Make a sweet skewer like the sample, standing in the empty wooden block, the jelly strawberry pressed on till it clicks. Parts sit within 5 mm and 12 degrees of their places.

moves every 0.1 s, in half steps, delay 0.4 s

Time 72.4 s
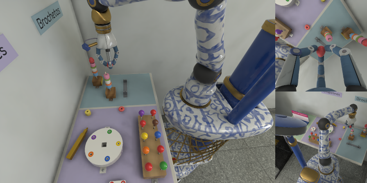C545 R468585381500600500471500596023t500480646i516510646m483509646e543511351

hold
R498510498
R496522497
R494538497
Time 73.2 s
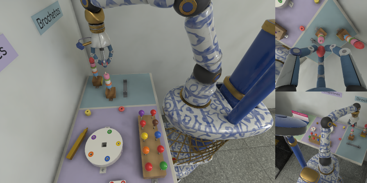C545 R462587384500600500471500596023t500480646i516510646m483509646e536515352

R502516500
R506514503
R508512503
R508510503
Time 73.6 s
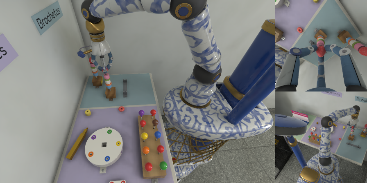C545 R461595384500600500471500596023t500480646i517510646m484510646e534516351

R504510501
R500510500i494497498m505496498
R500510500
hold
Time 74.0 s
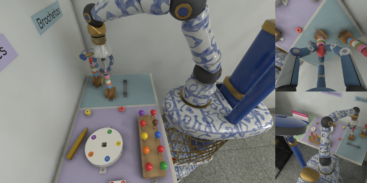C545 R462598385500600500471500596024t500480646i518510646m484510646e534516351

hold
R500500500
R500494500
R500494500502500502500
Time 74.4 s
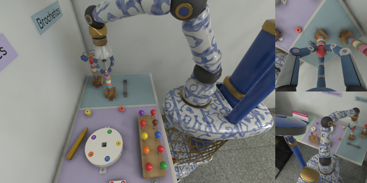C545 R462600385500600500471500596024t500480646i518510646m484510645e534516351

R500494500503500505500
R500492500503500505500
R498494502503500505500
R498496502503500505500
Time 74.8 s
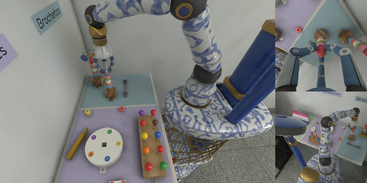C545 R462599385500600500471500596024t500480646i518510646m483510646e534516351

R500496500505500505500
R500494500
R500496500502500502500
R500498500502500502500
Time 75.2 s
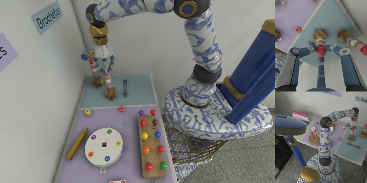C545 R462598385497600502471497596024t500480646i518510646m483510646e536515350

hold
hold
hold
R499504504
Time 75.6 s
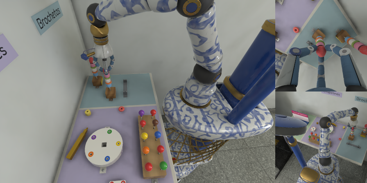C545 R462597385494600505471494596024t500480646i518510647m483510646e538514350

R499508504
R500510502
R500508500
R500504500
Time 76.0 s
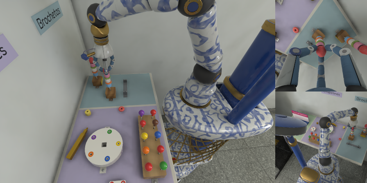C545 R462597385494600505471493596024t500480646i518510647m483510646e538514350

hold
hold
R502496498
R503492496
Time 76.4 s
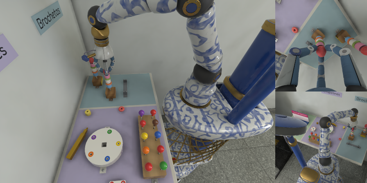C545 R462599385494600505471493596024t500480646i518510647m483510646e537514350

R500498498e499502492
R500506500i493496497m505496498
hold
hold
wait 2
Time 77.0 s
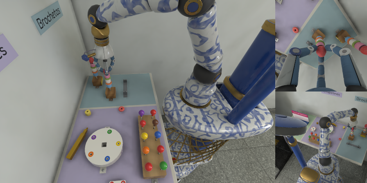C545 R462598385494600505471493596024t500480646i518510647m483510646e538514349

R500502500t500502500i497498499m503498499
Rt500499500i500499500m501500500
Ri501500500m499501500
Rt500498500i501501500m498501500
Rt500498500i502501500m498501500
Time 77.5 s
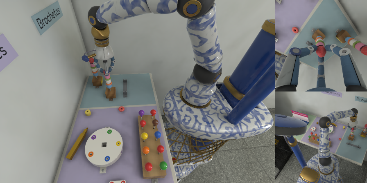C545 R462599385494600505471493596025t500479646i518511647m483510646e538514349

Rt500497500i503502500m497501500
R500488500498500498500t500492500i508505500m492504500
R500474502t500486500i512507499m488507500
R500448502495500495500t500482501i515509500m484509501
R506428501493500493500t500482501i516509500m484510501
R525426498493500493500t500489500m488507500
R545434495495502493500
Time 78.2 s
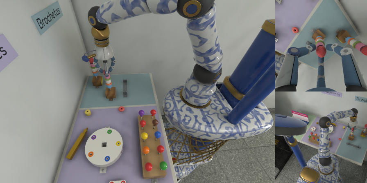C545 R462599385494600505471494596035t500474646i522513647m479512646e537515349

R564448492
R572464492
R560478494
R537490496
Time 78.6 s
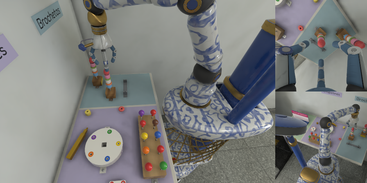C545 R464586385498600501471498596075t500453647i539523647m461522647e540512352

R515496496
hold
R502500500
hold
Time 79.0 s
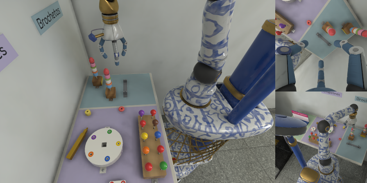C545 R478577383499600500472500596080t500452646i541524647m458524647e554505356

hold
hold
hold
hold
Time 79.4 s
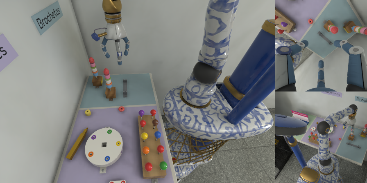C545 R480577383500600500472500596080t500452646i541524647m458524647e557505357

hold
hold
hold
hold
